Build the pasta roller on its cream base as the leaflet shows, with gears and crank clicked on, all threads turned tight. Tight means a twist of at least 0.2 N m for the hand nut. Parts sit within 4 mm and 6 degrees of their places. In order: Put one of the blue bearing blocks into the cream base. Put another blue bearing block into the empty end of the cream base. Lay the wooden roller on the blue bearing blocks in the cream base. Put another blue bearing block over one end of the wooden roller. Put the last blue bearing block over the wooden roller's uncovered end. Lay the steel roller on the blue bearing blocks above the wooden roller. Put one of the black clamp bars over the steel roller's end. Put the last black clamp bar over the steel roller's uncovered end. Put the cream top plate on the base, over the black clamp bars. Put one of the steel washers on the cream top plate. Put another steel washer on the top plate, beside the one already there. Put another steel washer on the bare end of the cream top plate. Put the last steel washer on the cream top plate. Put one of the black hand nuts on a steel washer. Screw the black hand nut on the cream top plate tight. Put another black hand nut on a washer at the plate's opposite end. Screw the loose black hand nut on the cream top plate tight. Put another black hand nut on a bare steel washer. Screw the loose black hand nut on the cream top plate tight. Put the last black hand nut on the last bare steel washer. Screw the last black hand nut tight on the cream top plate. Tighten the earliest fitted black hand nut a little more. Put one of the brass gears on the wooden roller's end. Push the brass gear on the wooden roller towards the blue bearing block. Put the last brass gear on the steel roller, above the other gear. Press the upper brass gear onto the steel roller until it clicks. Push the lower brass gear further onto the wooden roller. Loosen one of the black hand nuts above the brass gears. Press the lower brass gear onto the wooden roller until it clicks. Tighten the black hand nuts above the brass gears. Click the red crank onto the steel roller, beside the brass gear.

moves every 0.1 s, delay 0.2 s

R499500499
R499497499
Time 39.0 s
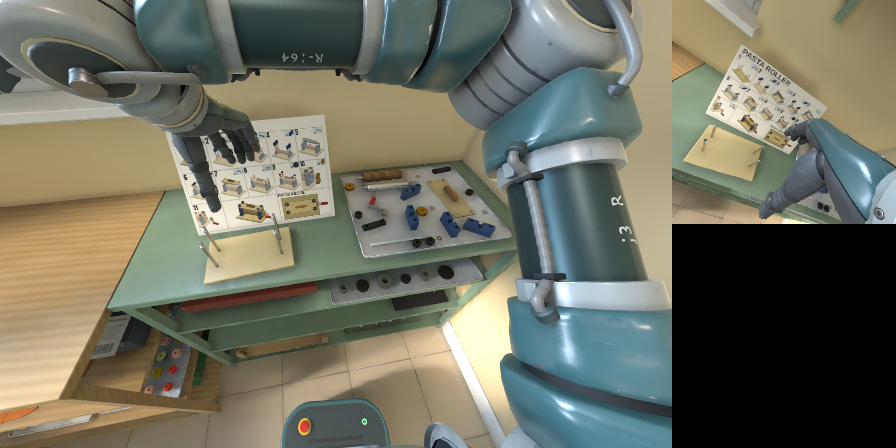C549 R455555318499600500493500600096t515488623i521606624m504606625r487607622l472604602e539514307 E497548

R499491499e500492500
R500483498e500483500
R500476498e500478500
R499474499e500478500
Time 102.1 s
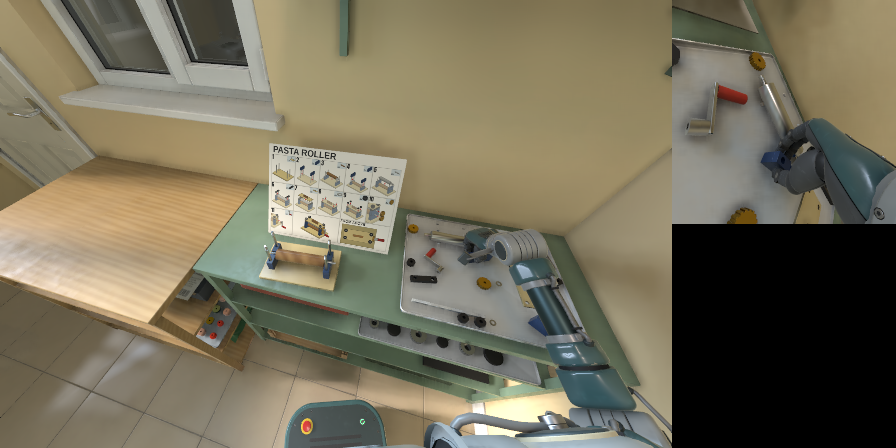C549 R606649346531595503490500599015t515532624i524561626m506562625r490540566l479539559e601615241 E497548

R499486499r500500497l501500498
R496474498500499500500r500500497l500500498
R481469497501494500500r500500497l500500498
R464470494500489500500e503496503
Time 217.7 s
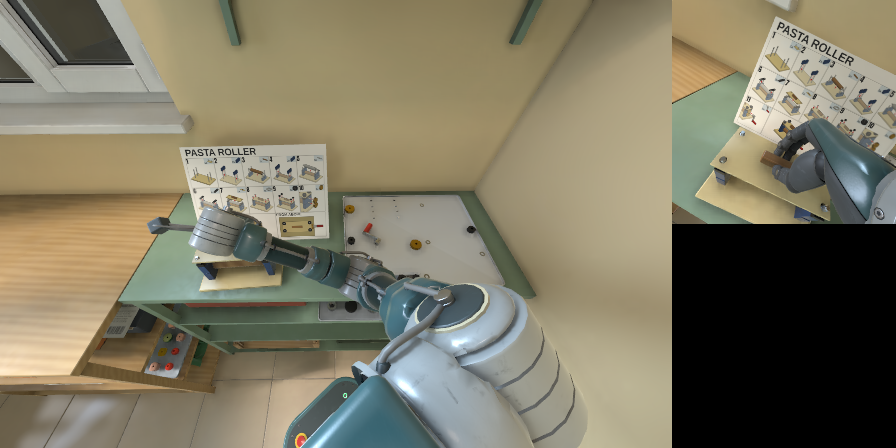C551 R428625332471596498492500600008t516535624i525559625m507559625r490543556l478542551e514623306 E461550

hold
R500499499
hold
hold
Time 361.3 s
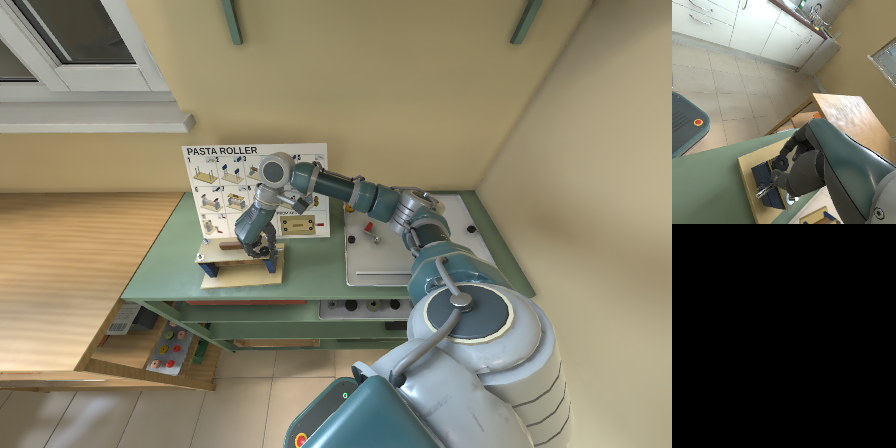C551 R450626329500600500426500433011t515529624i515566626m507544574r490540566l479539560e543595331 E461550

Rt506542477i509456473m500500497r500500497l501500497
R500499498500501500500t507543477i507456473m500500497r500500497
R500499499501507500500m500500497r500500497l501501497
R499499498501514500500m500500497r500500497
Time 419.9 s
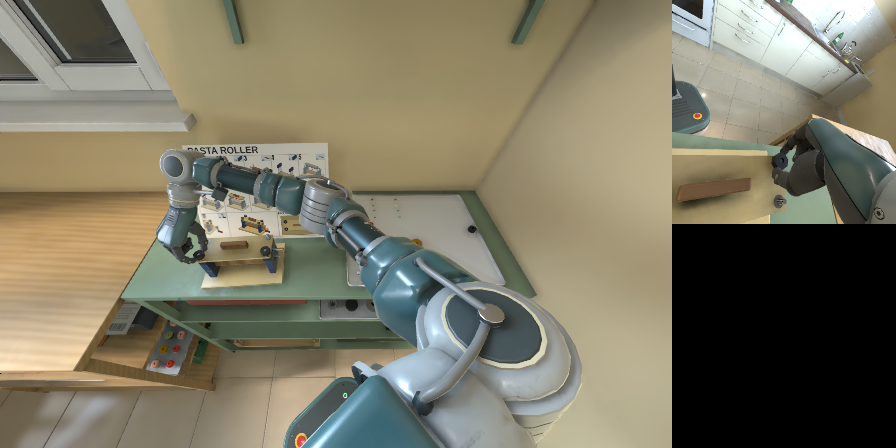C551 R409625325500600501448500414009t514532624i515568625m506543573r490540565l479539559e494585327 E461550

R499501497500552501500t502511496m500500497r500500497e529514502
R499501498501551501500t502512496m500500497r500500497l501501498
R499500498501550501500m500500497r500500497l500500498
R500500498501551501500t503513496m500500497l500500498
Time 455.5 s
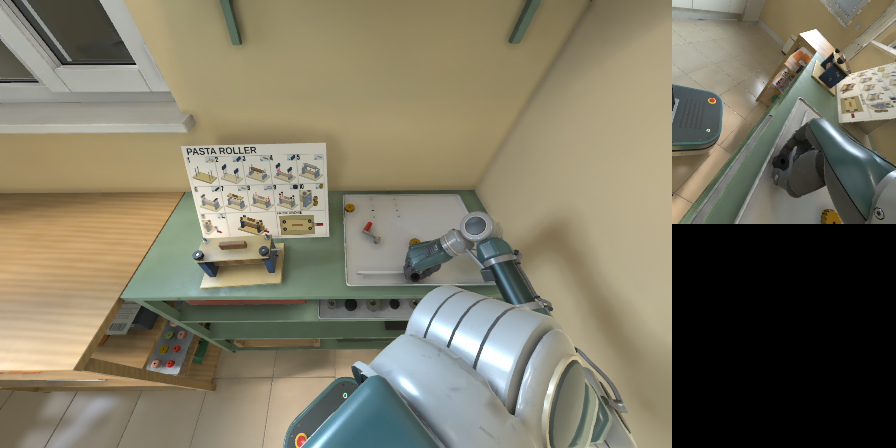C551 R557652324499600500400499495008t515530624i515564625m506544571r490540563l479539556e591615250 E461550

R497488500m500500497r500500497l500500498
R493478500
R476476502500501499500m500500497r500501497l500500498
R458479504
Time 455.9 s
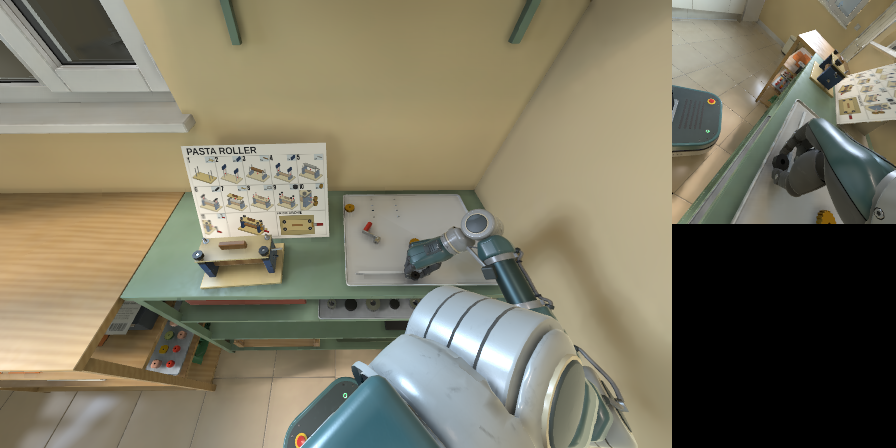C551 R557649324499600500400499495009t515530624i515564625m506544567r490540559l479540554e591614251 E461550

R448481506500502500500
R445482506500503500500m500501498r499501499l500501499
R444482506
R445483505500502500500
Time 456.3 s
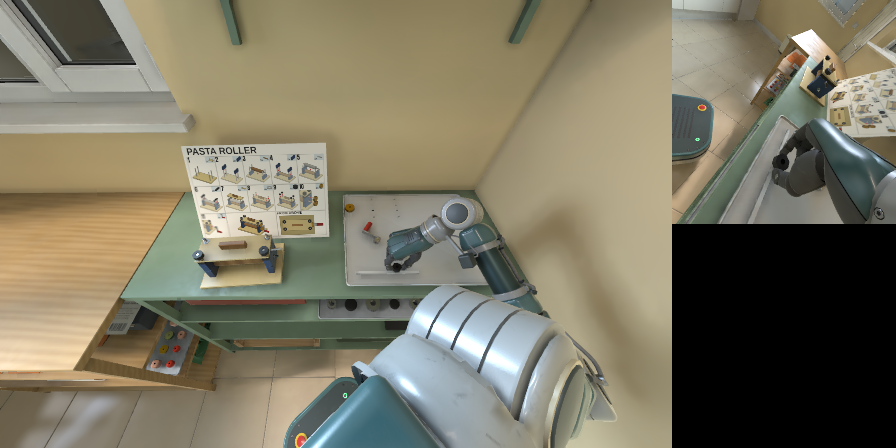C551 R539640326500600500400500497009t515530624i515564625m507544564r490541557l479540552e591615258 E461550

R445483505500503500500r500502499l500501499
R445483506501503501500
R445482506501502501500e479503545
R445483506500502500500e474502547
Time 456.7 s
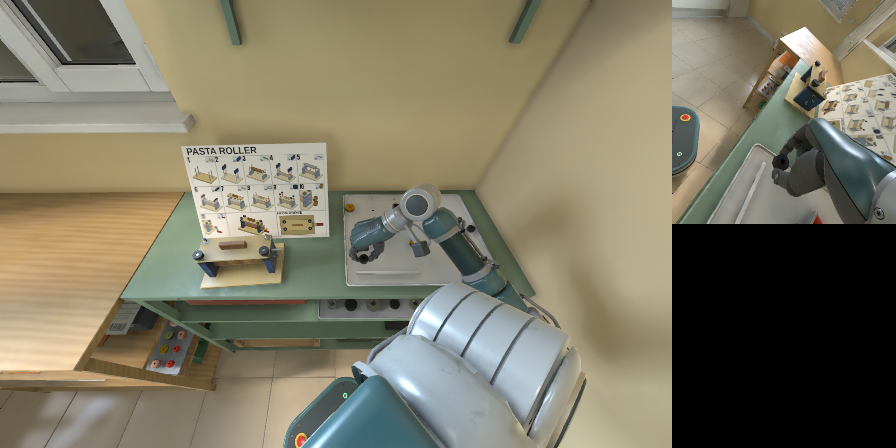C551 R515632329500600500400500500009t515530624i515564625m506545563r490543556l478542551e587617274 E461550

R444483506500503500500
R444483506501503501500
R445482506501502501500
R445482506501502501500e452502537
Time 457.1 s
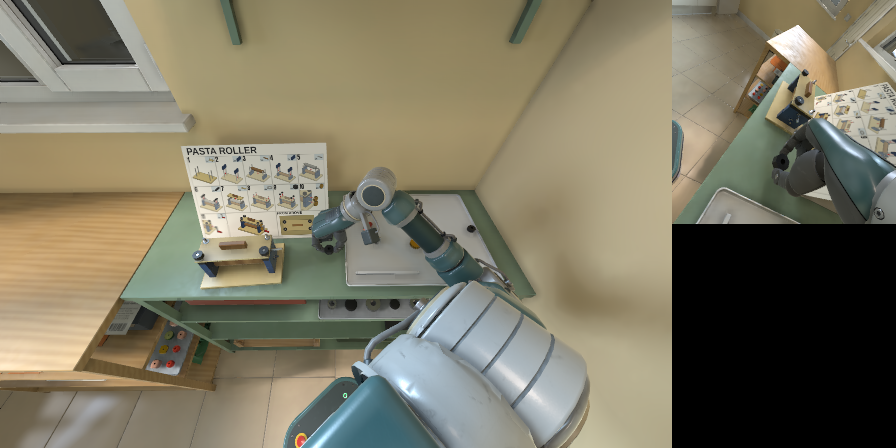C551 R491625331501600499400501504009t515530624i515564625m507545563r490543556l478542551e576617294 E461550

R444483506501504501500e446503531
R444485506500506501500e444502525
R443488506500510501500
R443491506501515501500
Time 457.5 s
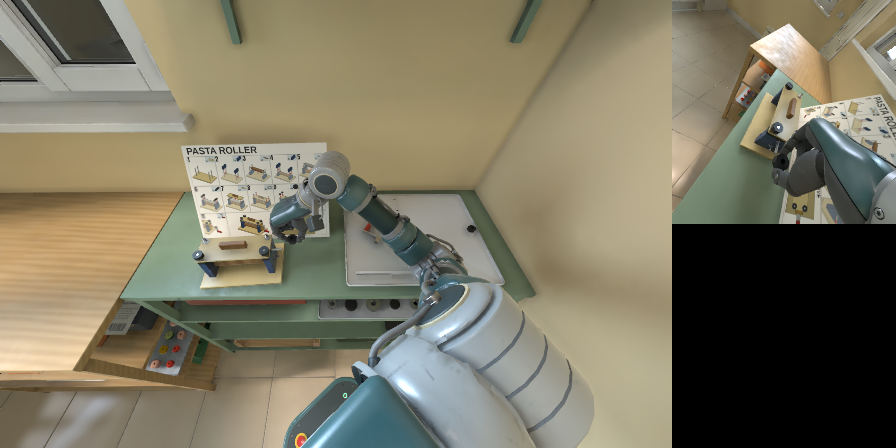C551 R467618334500600500400500508009t515530624i515564625m506545563r490543556l478542551e556617310 E461550

R443495506502520501500
R443498506501524501500
R443501505501526501500
R444502505501528501500
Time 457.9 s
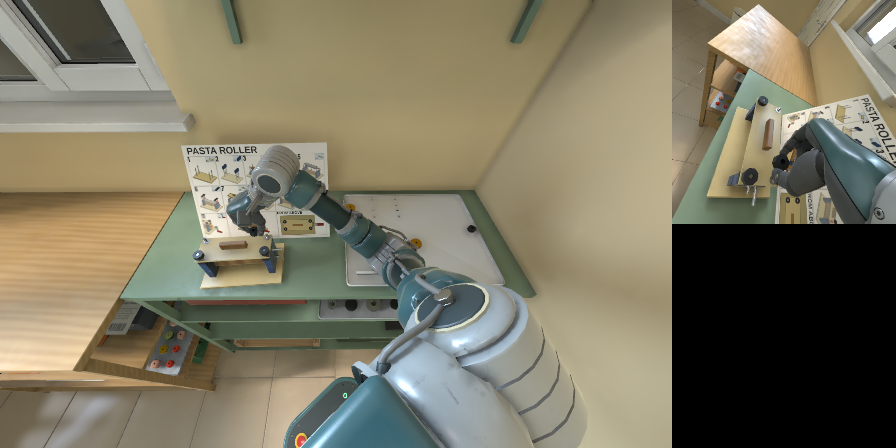C551 R442615336500600500405500532009t515530624i515564625m506545563r490543556l478542551e532616316 E461550

R447503505502527501500
R452505505501525500500e455490493
R467510503501518500500e474490499
R484514502501510501500e492496500
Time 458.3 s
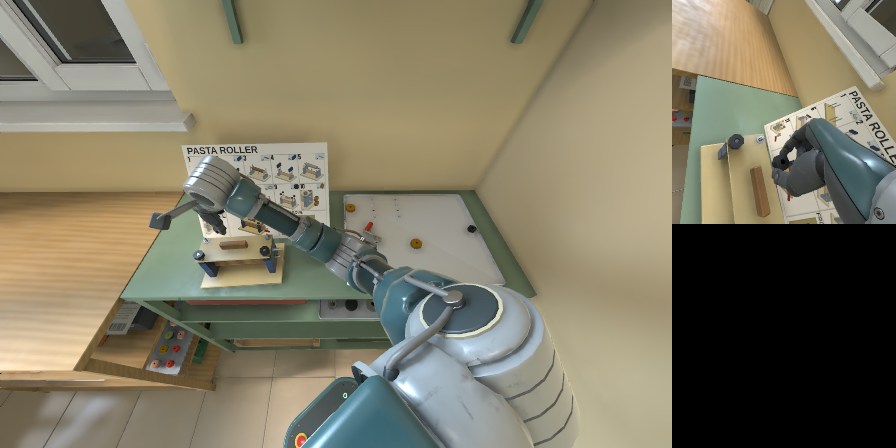C551 R419616339500600500424500565009t515530624i515564625m507545563r490543556l478542551e508614314 E461550

R496511501
hold
hold
hold
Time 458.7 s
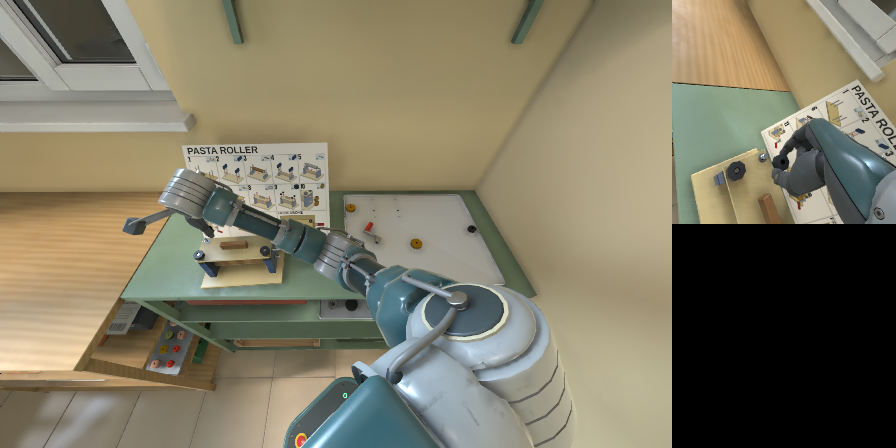C551 R412620340500600500433500575009t515530624i515564625m507545563r490543556l478542551e501612314 E461550

hold
hold
hold
Rt502513496
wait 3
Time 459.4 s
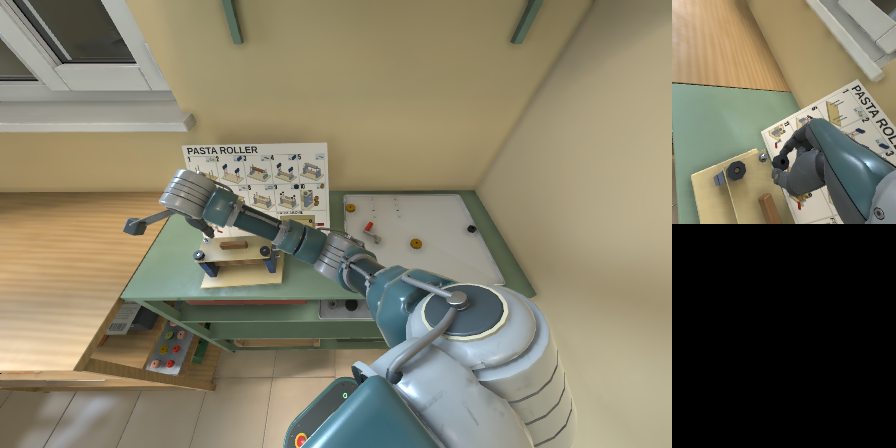C551 R412620340500600500433499575009t515530624i515564625m507545563r490543556l478542551e501612313 E461550

hold
R501499498
hold
hold
R500500498
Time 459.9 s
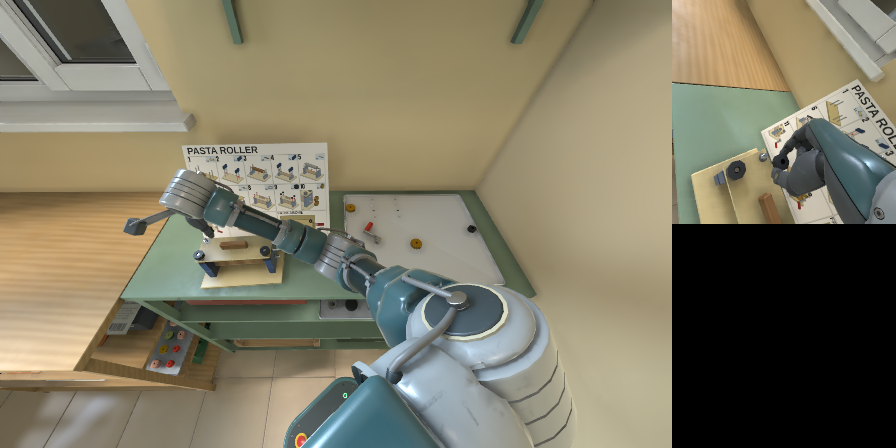C551 R412620340500600500433499575009t516531624i515564625m506545563r490543556l478542551e502612313 E461550

hold
R499500497
R494500495501500500500e499496503
R490501492501500501500e499493506
R489501491501500502500e497495504
R490501492501500502500
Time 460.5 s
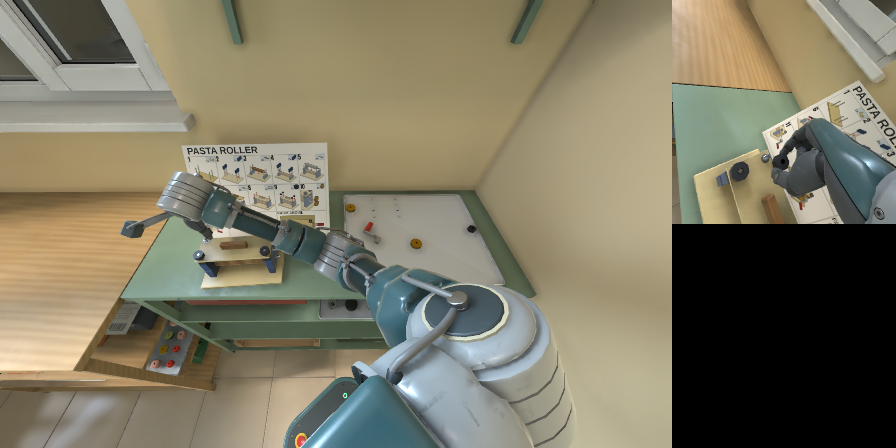C551 R411621338499600501433499575009t516531624i515564625m507545563r490543556l478542551e501612314 E461550

R494502495
R498503499
R500503501
R500502501
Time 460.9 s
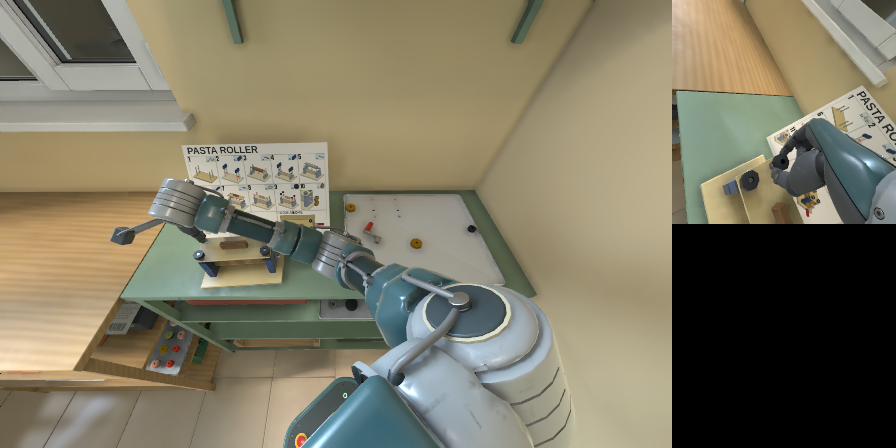C551 R408621336497600502433497575009t516531624i515564625m507545563r490543556l478542551e500611314 E461550

R500502500
R500502500
R500501499
R500501498
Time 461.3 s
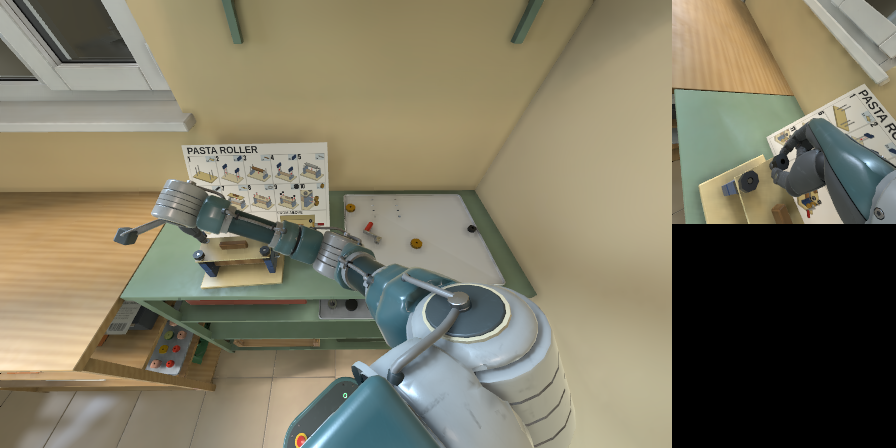C551 R408623337497600502433497575009t516531624i515564625m506545563r490543556l478542551e500611314 E461550

hold
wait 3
Rt500512497
hold
hold
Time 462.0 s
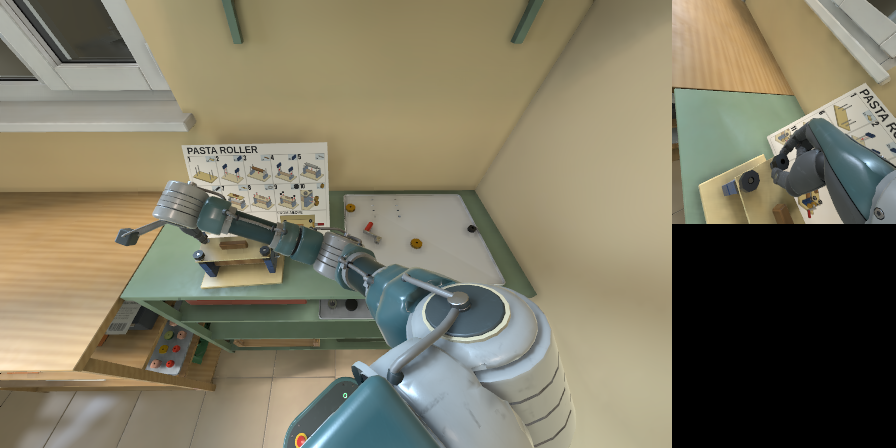C551 R408623337497600502433497575009t516531624i515564625m506545563r490543556l478542551e501611314 E461550

R500502498
R500504498
R500506499
R500507499
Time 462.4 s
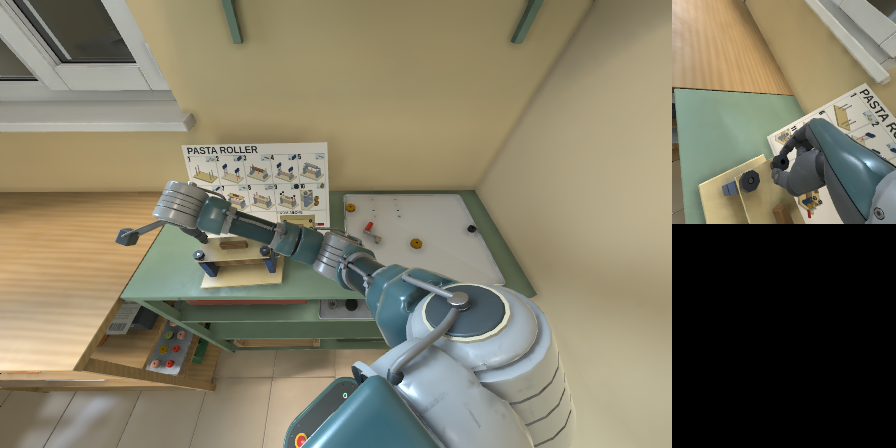C551 R407623337497600502433497575009t515530624i515564625m506545563r490543556l478542551e501611314 E461550

hold
R500506499
hold
R501505499
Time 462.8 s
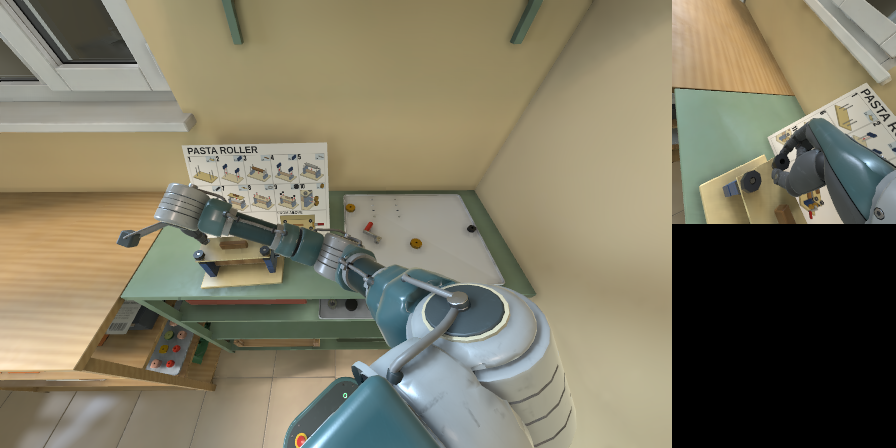C551 R407624337497600502433496575009t515530624i515564624m506545563r490543556l478542551e501612314 E461550

hold
R500500498499500499500e499495503
R499500500498504497500e496490507
R499500500498520498500e486490502
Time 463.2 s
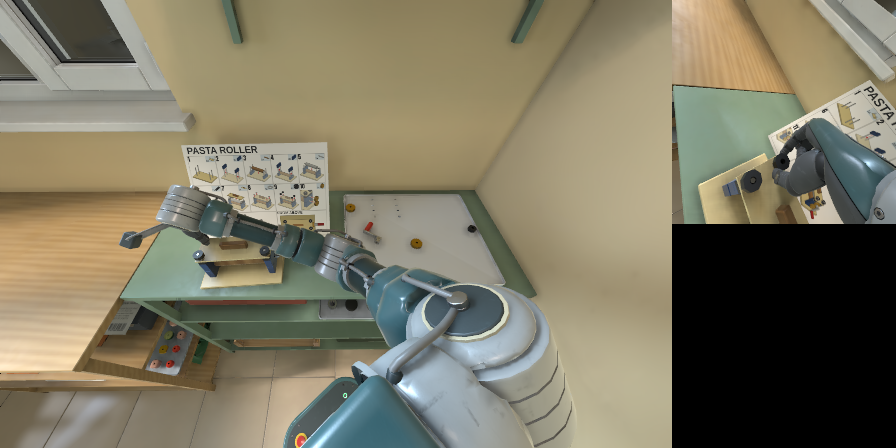C551 R407626337497600502434497575009t514531624i515565625m506545563r490543556l478542551e501612313 E461550

R499499500500537500500
R499498500501546500500
R499497499501544500500t502509498i501491498
R500497499501528500500t501503499i500497499
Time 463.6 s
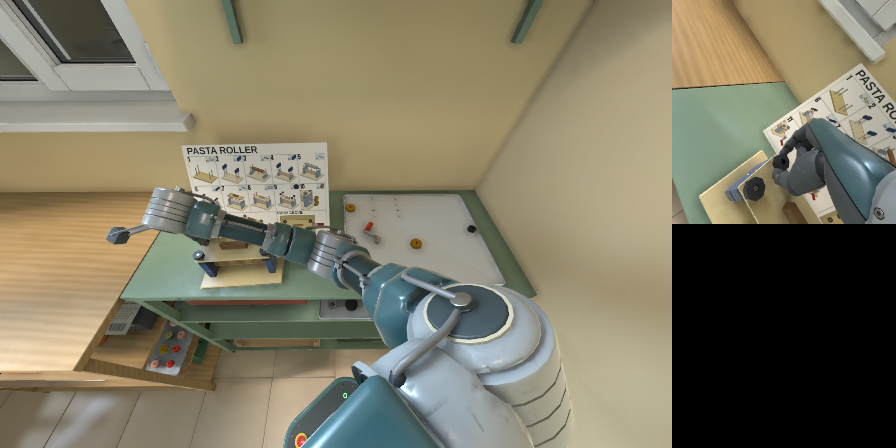C551 R407626337500600499457501590009t514531624i515565625m506545563r490543556l478542551e496609313 E461550

R500498499501508500500t501499500i500501500
R500498499501480500500t501499500e516501511
R500499499500456499500t500499500i500502500
R502501499499445499500t500498500i500502500
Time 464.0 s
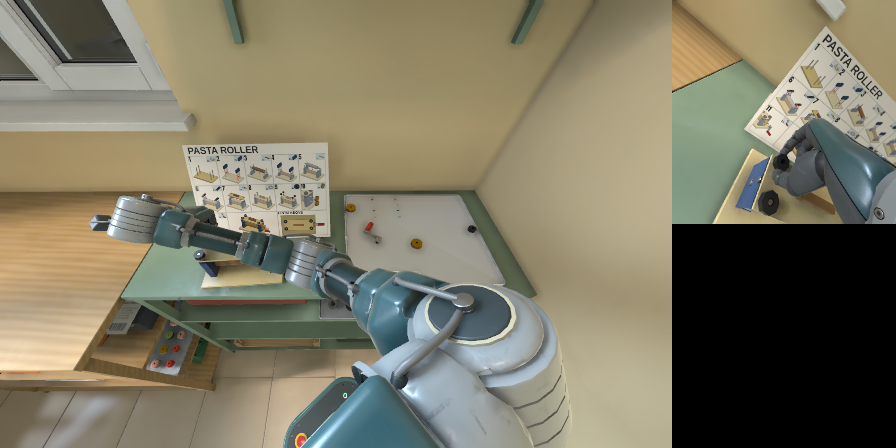C551 R408626338500600499496501600011t514529624i515566625m507545563r490543556l478542551e487608307 E461550

R501501499499443500500t500496500i500503500
R501501499499442500500t500496500
R500501498499442500500t500496500m500499503r500498502l500499502
R500499499499443500500m500499507r500499504l500499503
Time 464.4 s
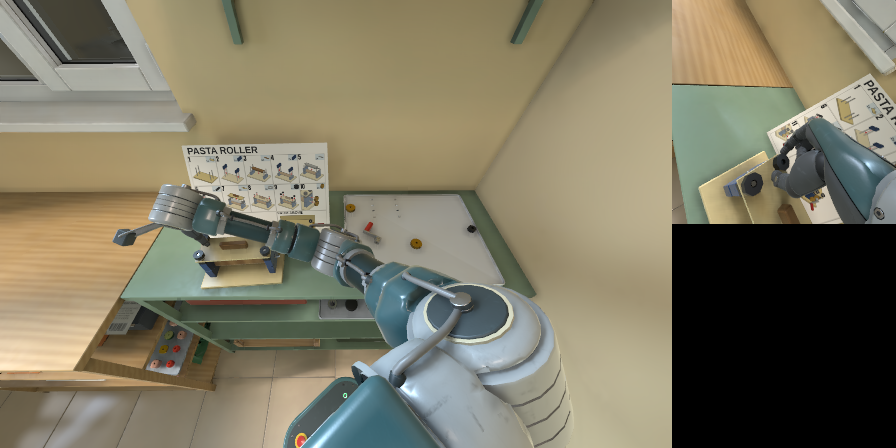C551 R407626338501600500431501572015t514527624i515569625m506545563r490543556l478542551e501609316 E461550

R500499500499443500500t501498500m500498507r500498507l501498506
R500498500498443500500t501499500m500500506l501499503
R500498500498443500500t501504500i500499500m500500505r500499506l501498506
R500498500498443500500t500505500i500493500
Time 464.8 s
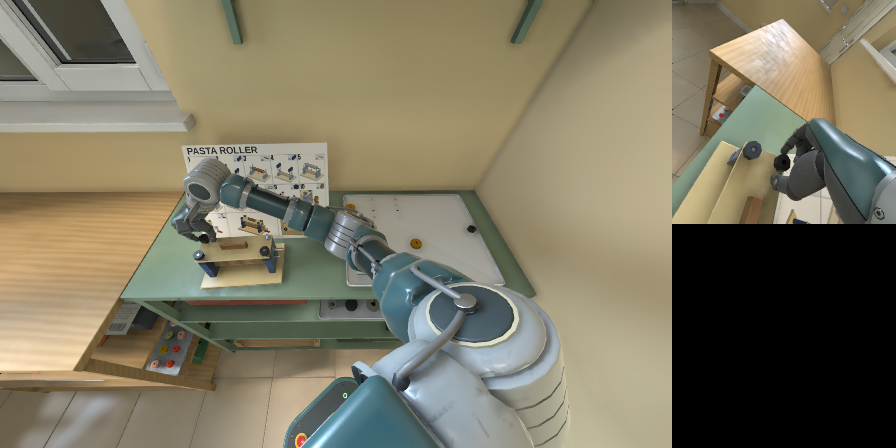C551 R407626337501600501400501497018t514523624i515570625m507543569r490542560l478541554e506603323 E461550

R500498500499447501500t500505500i500491500
R500497499499466501500t500504500i500496500
R501499499500491500500t500504500i500501500
R502500499501521500500t500502499i500497499
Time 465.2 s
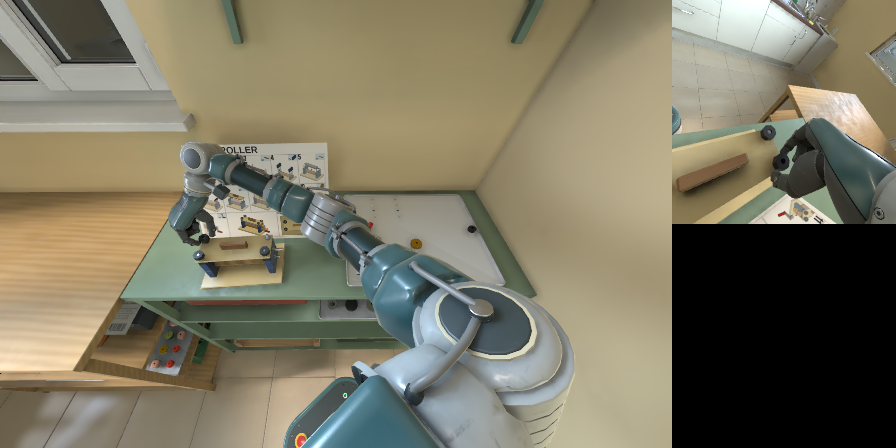C551 R407626337500600500434500425012t515527624i515566625m507543574r490541566l479539560e493590324 E461550

R501501498501544500500t500506498i501491498m500500499r500500499l500501499
R501501497501554501500t501511497i502485496m500500497r500500497l501500497
R500501497501555501500t502512497i503484496
R500501498501555501500m500500497r500500497l501500497
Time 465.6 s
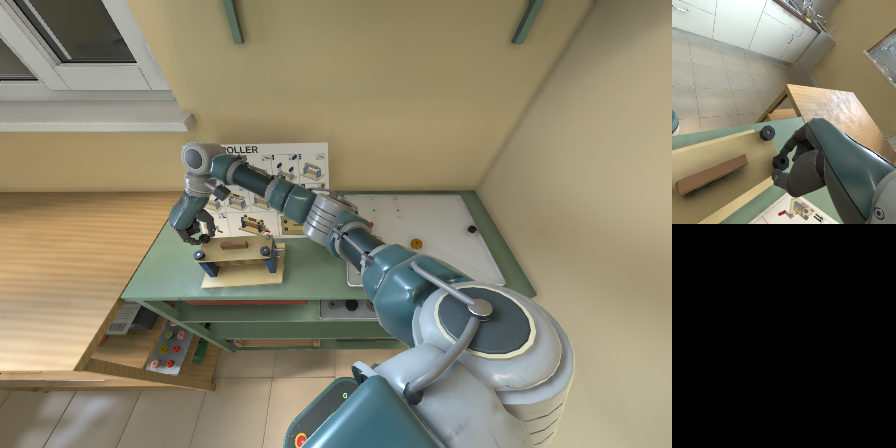C551 R407626337501600500420501440010t514529624i515566625m507543574r490541566l479539560e498594325 E461550

R500500498501555500500m500500497r500500497l501500497
R500500498501555500500t504512497m500500497
R499500498502556501500m500500497r500500497l500500498
R499499498502557501500
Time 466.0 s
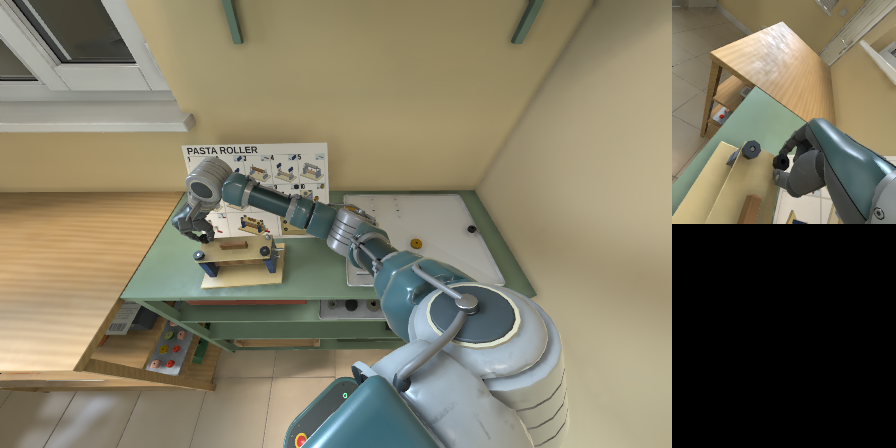C551 R407626338501600499401501516009t514530624i516565626m507543570r490541562l479539556e508603323 E461550

R499499498502558501500i501485495m500500497r500501497l500501498
R499498498501558500500
R499498499501556500500m500500497r500501498l500501498
R499497498502538500500
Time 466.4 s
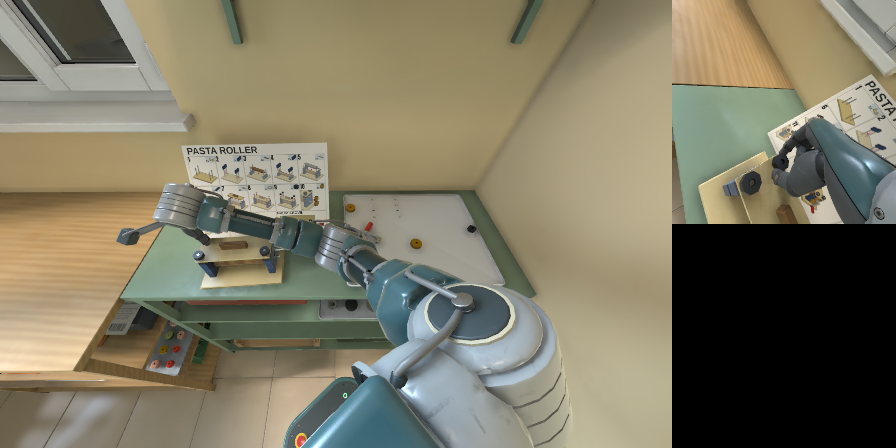C551 R407626338500600499445500584009t515530624i516564626m507543567r490541559l479539553e499608316 E461550

R499497498502516499500
Rm500501499r499501499l500501499
hold
Rt502511497i502488497
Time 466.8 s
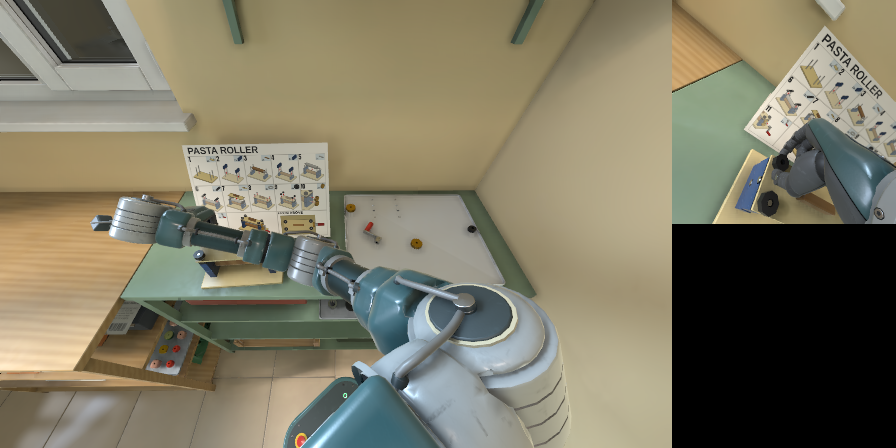C551 R408627338500600500497500600009t515529624i515564625m507543564r490541557l479540552e487607309 E461550

R499496498t501505499i501495499
R499494497501499501500t500499500i500501500m500499501r501499501l500499501
R499495497500485501500
R500498498500465499500t500498500i500501500e528502518
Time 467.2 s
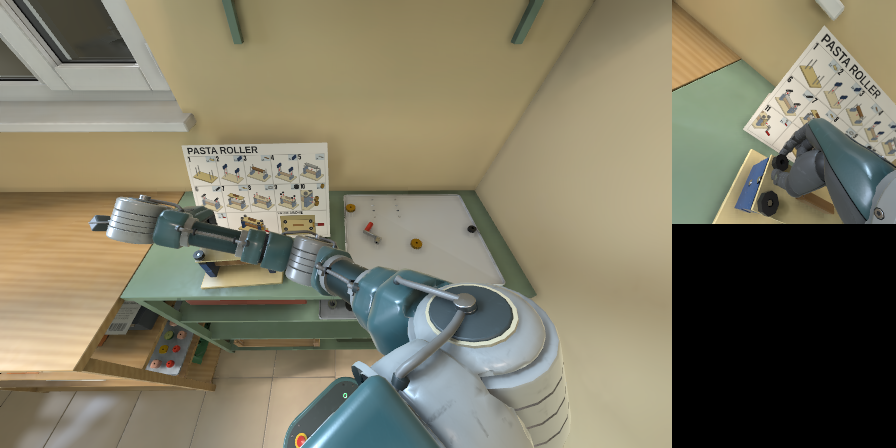C551 R407626337501600500497500600010t515529624i515565626m507544563r490542556l478541551e486607309 E461550

R502501498499454499500t500497500i500501499
R502502498499452499500t500495500i500503499
R500502498499451499500i500504499m500500505r499500503l501499502
R500501498499451499500t500497500m500500506r500499504l501499505
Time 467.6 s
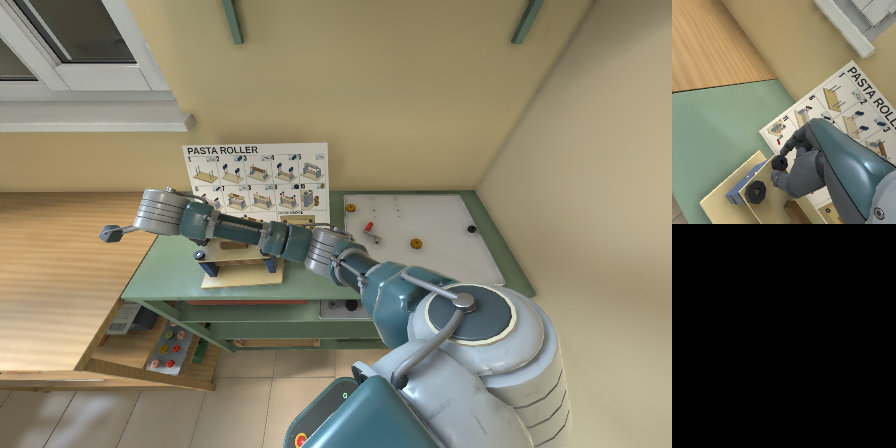C551 R407625337500600500449500586014t515527624i515568625m507543564r491541557l478540552e496608315 E461550

R500500498499451500500m499500506
R500500499499451500500i500500501m499500505r500501504
R501501500499451500500m500500504r499501504l500500502
R500500500499451500500r500500504l500500502
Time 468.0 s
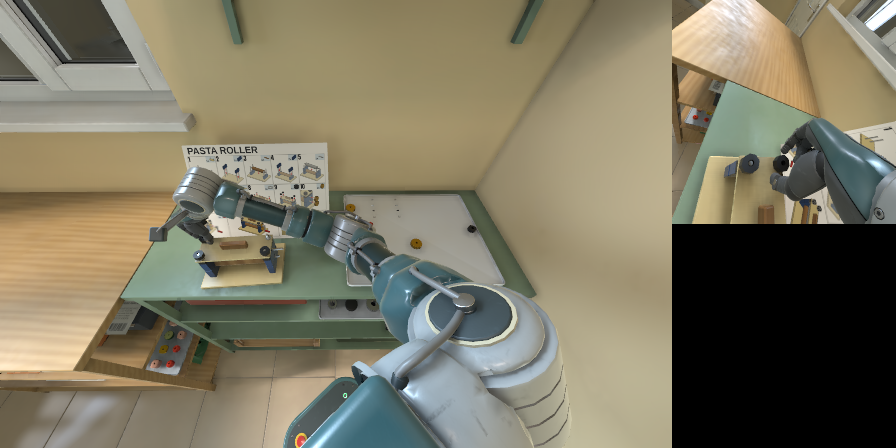C551 R407625337501600501405500531019t515523624i515571625m506543570r491540561l479539556e507605322 E461550

R500500500498452500500m500501502r500500502
R500499499498452499500t500501500i500497500r500499501l500500502
R500499499499451499500t500507500i500493500
R500498500500452500500t500510500
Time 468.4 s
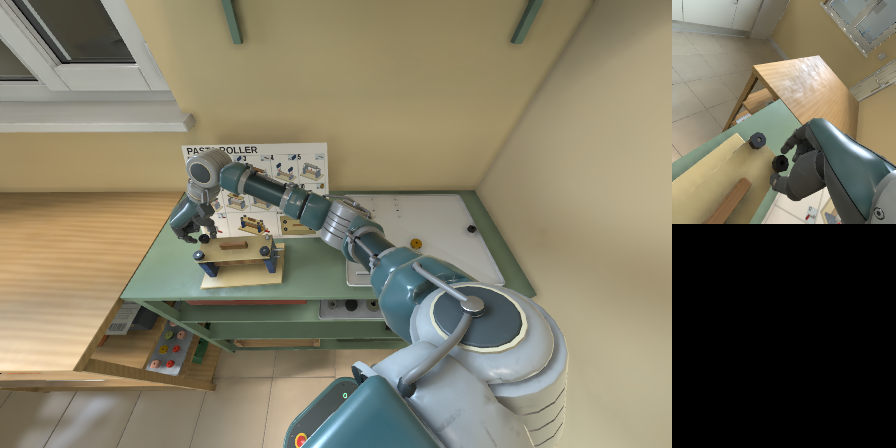C551 R407625337500600500408500461019t515523624i515571626m506543574r490541565l479539558e504598325 E461550

R500498499500467501500t500504500i500493499
Ri500497499
R501500498501516500500t500505498i501493498m500500499r500500499l501500499
R501501498501541500500t501512497i502489497m500500497r500500497l501500497
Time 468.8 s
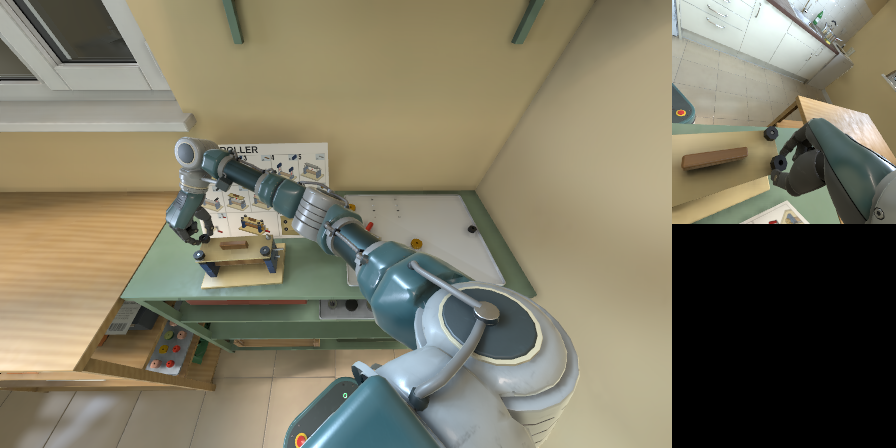C551 R407625337500600500443500418011t515528625i515564626m506544574r490540566l478539560e491588324 E461550

R501501498501553500500t501515495i502487496
R501501497500555501500t503514496m500500497r500500497l501500497
R500501497501555501500i502486496m500500497r500500497l501501497
R500500497501554501500m500500497
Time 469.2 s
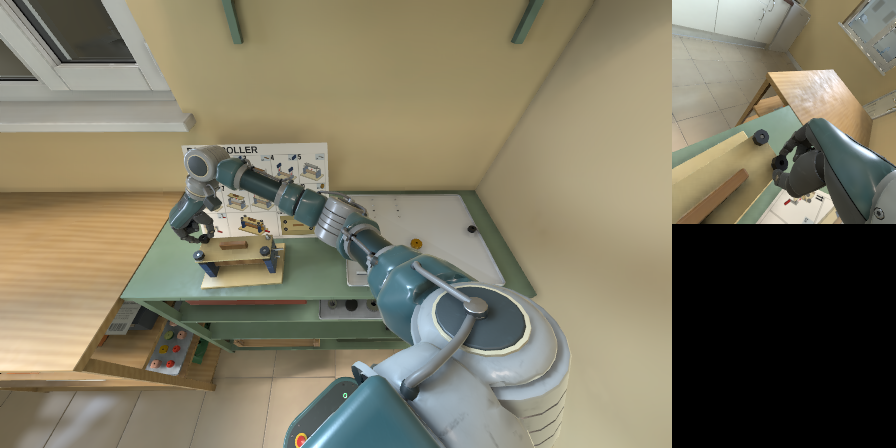C551 R407625337501600501407501463009t513530624i515564625m506544572r490540563l479539557e502596326 E461550

R500500497501555501500m500500497r500500497l500500498
R499500497501556501500t504512497m500500497r500501497l500500498
R499500498501557501500
R499499498501557500500i502485495m500500497r500501498l500501498
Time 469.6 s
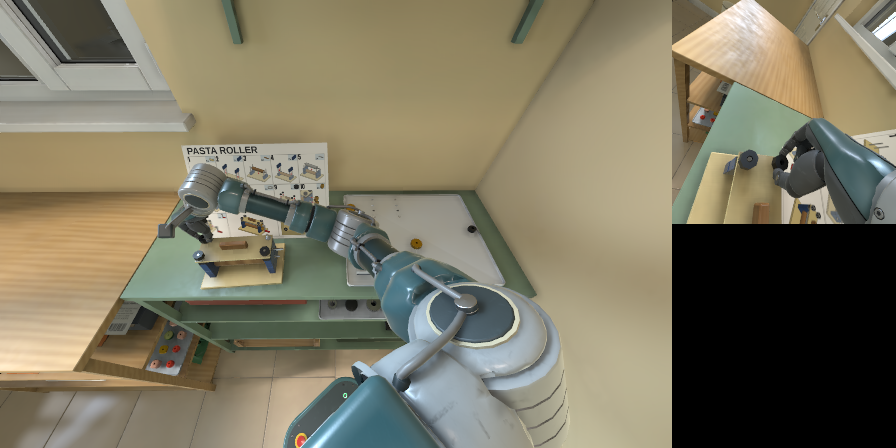C551 R407625337500600500409500541009t514530624i515564625m506544568r490540560l479540554e508603323 E461550

R499498498501557500500
R499498498502557500500i502486496m500500498
R499497498502543500500t501506499i501493499
R499497497501521500500t500501500i500501500m500500501r500500501l500499501
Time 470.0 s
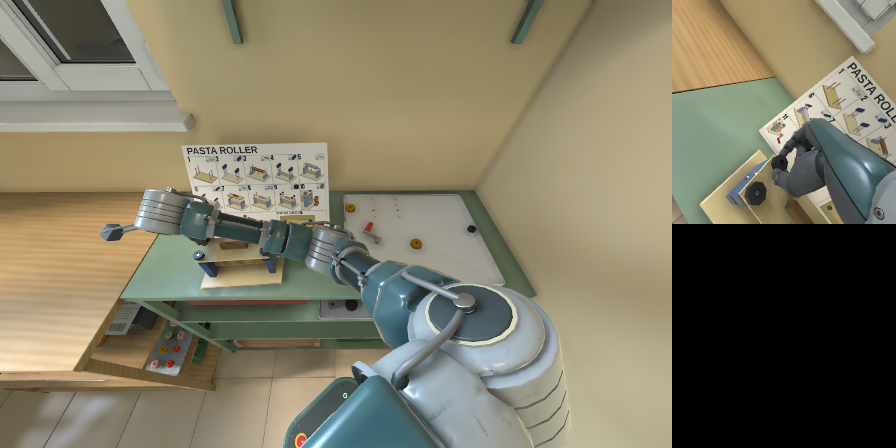C551 R407625337499600499469501595009t514530624i515564625m507544565r490541557l479541552e496607315 E461550

R500498498501492499500t500499500i500501500m500500502e506498506
R500499498500464499500t501498500i500501500
R501500499499448499500t500497500i500501500
R501501498499443499500t500496500i500502500
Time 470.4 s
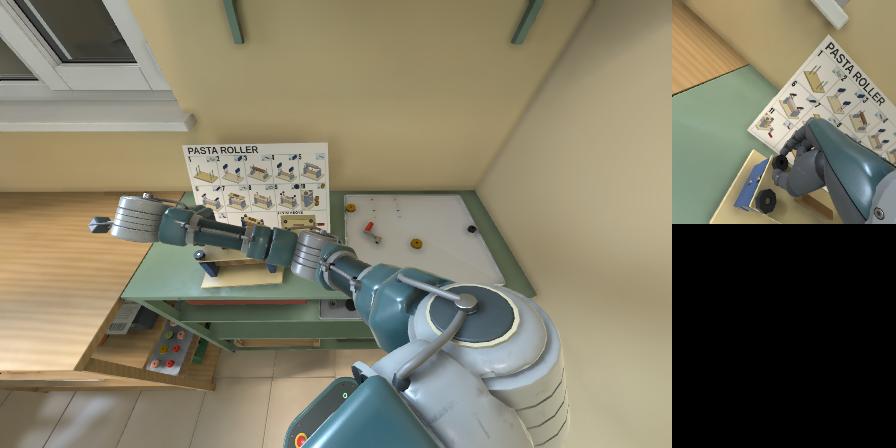C551 R407625337500600500482500598011t514529624i515567626m507544566r490541558l478540553e489606312 E461550

R500501498500443499500t500496500i500504499m500500502r500500502l501500502
R500501498499443499500t501497500m500501504r500500504l501499503
R500500499499444500500t501498500r500499503l500499505
R500499500499445500500i500501500m500500505
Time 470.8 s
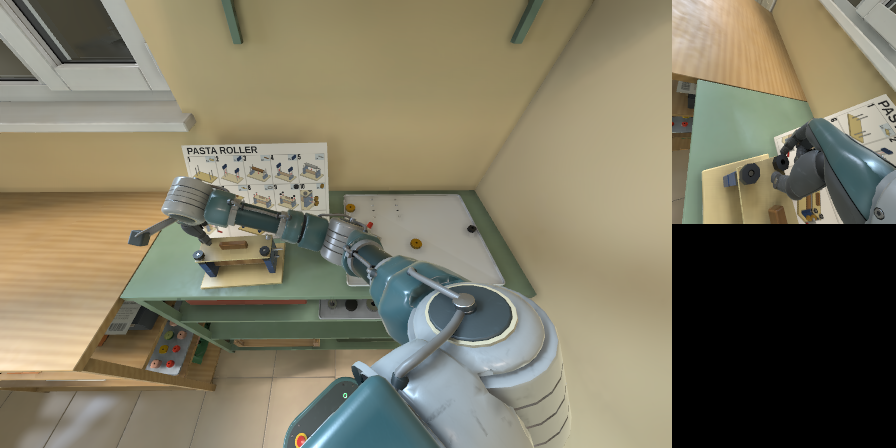C551 R407625337501600501416500554017t514525624i515570625m507544567r491541559l479540554e504606320 E461550

R500499499499445500500t500499500i500499500m500499504r500500502l500500503
R500499500498445500500m500499504r500500502
R500498500498445500500t500504500i500496500r499500504l501500502
R500498500499445500500t500510500i500491500
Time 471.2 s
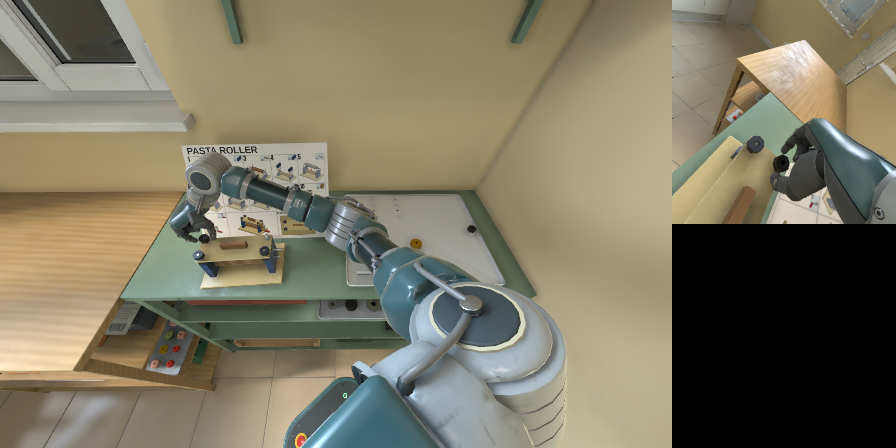C551 R407625337501600501403501476019t515523624i515571625m507544573r491540563l478539558e507599326 E461550

R500498499500454500500t500502500i500498500
R500498499500475500500t501506499i501493499m500500498r500501499l500501498
R500499498500503500500t501511497i502489497m500500497r500500497l501500497
R501501498501532500500t501514496i502488496m500500497l501500497
